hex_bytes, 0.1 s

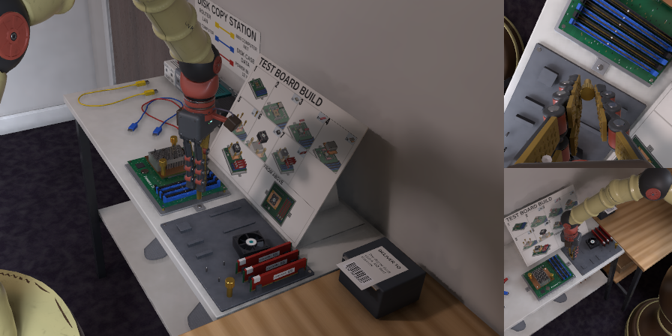R -83 737 1066, -1 100 -1, 44 1 90, 16. Camera 830, 2 55 83, 100 -4 0

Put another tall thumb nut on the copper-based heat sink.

8689007EF7FF809569FFF
